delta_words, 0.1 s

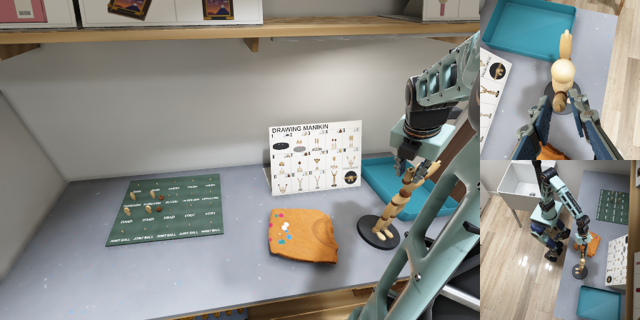R 469 395 432, 42 89 19, 58 -11 -81, 28. Base. Head 3 39. Camera 1492, 0 63 78, 100 0 0

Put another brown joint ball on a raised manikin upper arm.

R left 8 up 22 near 2 B500500500 E501500
